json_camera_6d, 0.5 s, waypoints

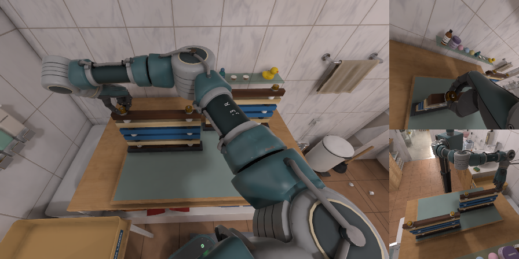R -283 -80 570, -1 64 77, 52 -66 55, 18, tips 15 30 124, 23 64 125, 5 63 125, -10 43 56, -22 42 51. Base. Head -32 50. Camera 1528, 0 -65 -76
{"arm": {"position": [-0.283, -0.080, 0.570], "rotation": [-0.857, -0.400, 0.326, 0.516, -0.657, 0.549], "gripper": 0.018, "thumb": [0.015, 0.030, 0.124], "index": [0.023, 0.064, 0.125], "middle": [0.005, 0.063, 0.125], "ring": [-0.010, 0.043, 0.056], "little": [-0.022, 0.042, 0.051]}, "base": [0.000, 0.000, 0.000], "head": [-0.559, 0.865]}

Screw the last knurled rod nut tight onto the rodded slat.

{"arm": {"position": [-0.284, -0.081, 0.568], "rotation": [-0.892, -0.349, 0.288, 0.453, -0.682, 0.575], "gripper": 0.021, "thumb": [0.015, 0.029, 0.124], "index": [0.023, 0.065, 0.125], "middle": [0.005, 0.064, 0.125], "ring": [-0.010, 0.043, 0.056], "little": [-0.022, 0.042, 0.051]}, "base": [0.000, 0.000, 0.000], "head": [-0.558, 0.866]}
